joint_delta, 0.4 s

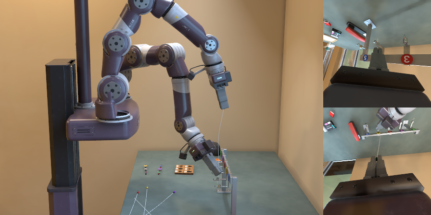R joints 2 6 13 110 1 35 -2, 452 -199 1233, 26 0 -97, 0 100 0, 6. L joints -43 58 15 100 -3 -39 0, 439 -174 975, 50 -51 -70, 71 70 0, 0. Torso joints 876. Camera 125 -1764 1556, 6 98 -21, 100 -7 0

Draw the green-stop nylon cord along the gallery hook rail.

R500500500500500500500494 L500502500498500501500524
